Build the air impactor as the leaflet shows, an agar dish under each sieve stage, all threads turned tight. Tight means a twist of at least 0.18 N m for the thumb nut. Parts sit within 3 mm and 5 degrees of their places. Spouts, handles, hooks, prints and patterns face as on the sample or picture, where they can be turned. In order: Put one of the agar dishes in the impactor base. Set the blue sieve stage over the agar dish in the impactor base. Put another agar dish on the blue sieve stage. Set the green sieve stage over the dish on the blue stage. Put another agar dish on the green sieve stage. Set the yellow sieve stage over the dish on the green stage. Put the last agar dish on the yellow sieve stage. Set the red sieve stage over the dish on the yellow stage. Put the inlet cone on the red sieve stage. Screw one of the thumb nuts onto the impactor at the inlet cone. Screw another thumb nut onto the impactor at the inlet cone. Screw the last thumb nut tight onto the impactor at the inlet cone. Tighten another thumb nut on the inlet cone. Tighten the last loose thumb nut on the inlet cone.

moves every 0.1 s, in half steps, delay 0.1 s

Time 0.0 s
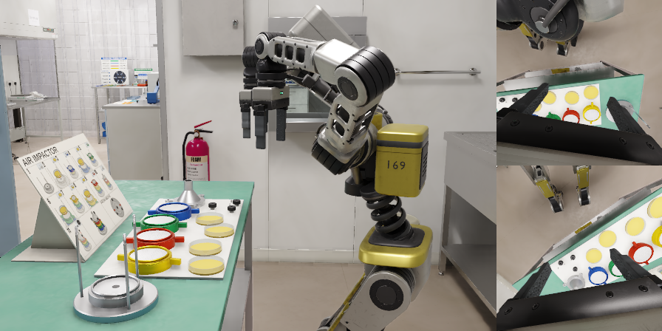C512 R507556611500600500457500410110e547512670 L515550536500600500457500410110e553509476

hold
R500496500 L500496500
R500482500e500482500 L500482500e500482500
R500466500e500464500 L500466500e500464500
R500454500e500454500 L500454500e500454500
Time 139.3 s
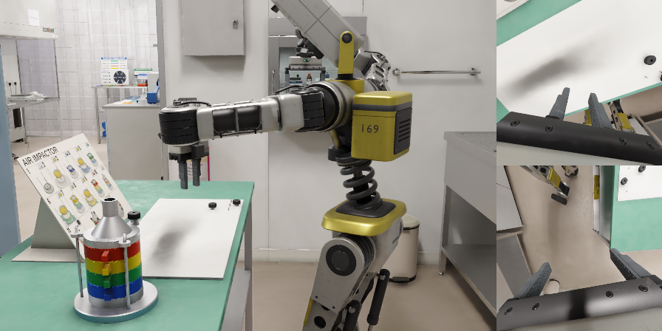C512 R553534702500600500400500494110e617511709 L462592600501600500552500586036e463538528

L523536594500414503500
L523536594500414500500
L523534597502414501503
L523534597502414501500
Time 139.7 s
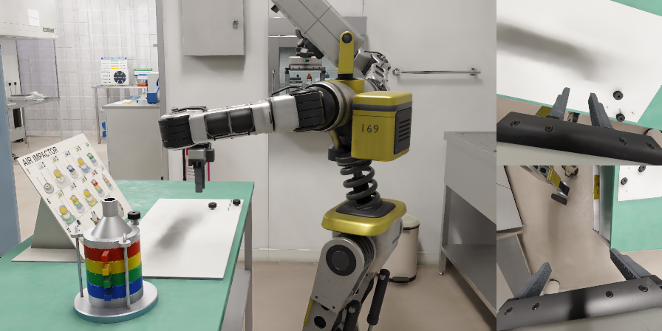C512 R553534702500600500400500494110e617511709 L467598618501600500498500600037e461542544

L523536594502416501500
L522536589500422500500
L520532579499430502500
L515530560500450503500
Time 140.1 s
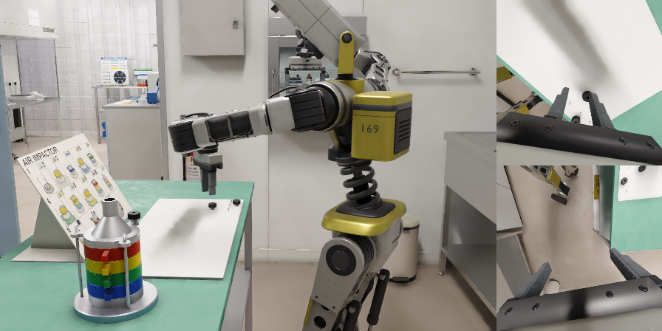C512 R553534702500600500400500494110e617511709 L471606638501600499442501582039e464548565

L509526539502472501500
L503516518503488500500
hold
hold
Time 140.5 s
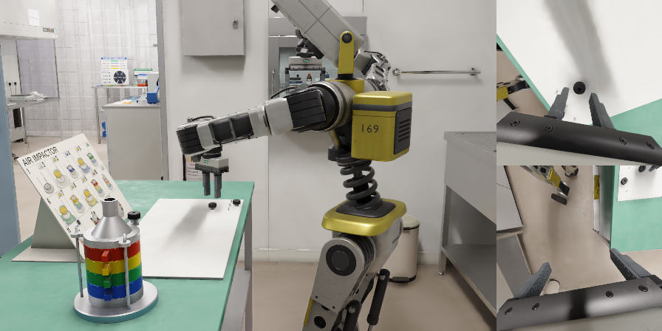C512 R553534702500600500400500494110e617511709 L473611646500600500428500569039e467552574

L500498500500500500500
hold
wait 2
L500514500
L500526500
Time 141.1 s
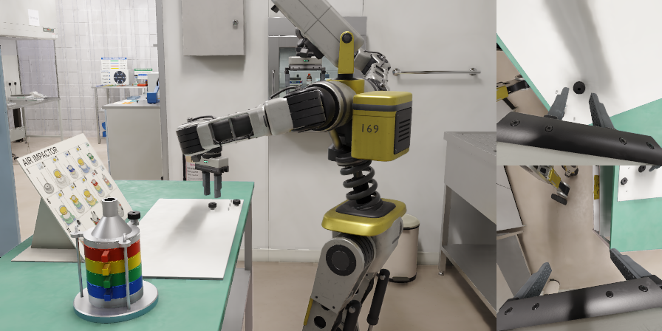C512 R553534702500600500400500494110e617511709 L473610646500600500427500569039e467551574

L502530501e503506503
L502526501
L500522500
L500520500
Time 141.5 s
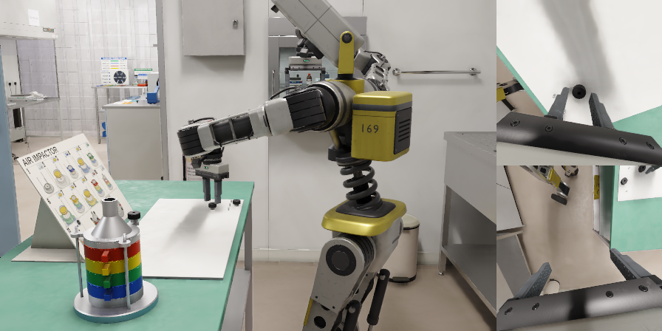C512 R553534702500600500400500494110e617511709 L473617646500600500428500569039e468554574

L500512500
hold
L500500500
L500500500500500500475
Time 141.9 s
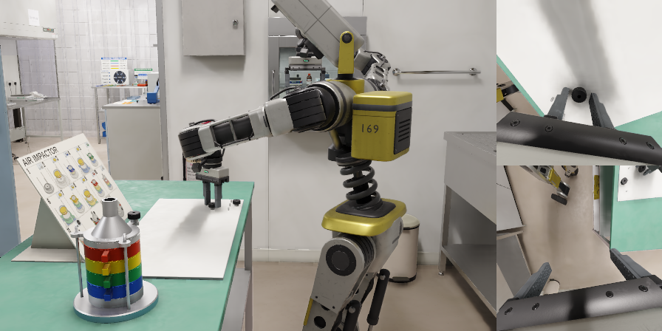C512 R553534702500600500400500494110e617511709 L473619646500600500428500569039e469554574

hold
hold
hold
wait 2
L499476494500498500500
